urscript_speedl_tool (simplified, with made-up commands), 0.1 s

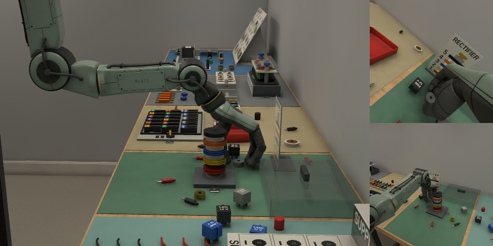R 140 494 1327, 0 100 0, 100 0 8, 36, tips 20 28 148, 27 84 150, 5 84 150, -16 84 146. Camera 515, 0 29 96, 100 0 0

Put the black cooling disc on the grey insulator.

speedl(in_tool([0.005, 0.001, -0.120, 0.00, 0.00, 0.00]), a=5)
rq_move(164)
set_thumb([0.000, -0.037, 0.000])
set_index([0.000, 0.029, 0.000])
set_middle([0.000, 0.030, 0.000])
set_ring([0.000, 0.030, 0.000])
